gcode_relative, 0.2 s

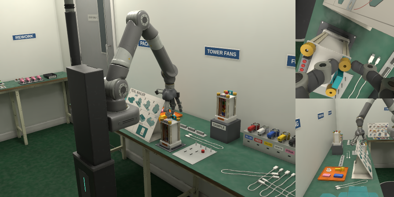R 500 56 197, 0 0 -100, 93 37 0, 21, tips 0 -23 176, 30 108 171, 0 21 178, -30 99 174. Base. Camera -709 -1259 881, 59 75 -31, 78 -63 -4

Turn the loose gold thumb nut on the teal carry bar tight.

G91 G1 X0.1 Y-0.3 Z0.4 A0.0 B-0.1 C2.8 S21.0
M100 (thumb) 0.0 -1.2 0.2
M100 (index) 0.0 7.8 -6.5
M100 (ring) 0.0 11.9 -7.0
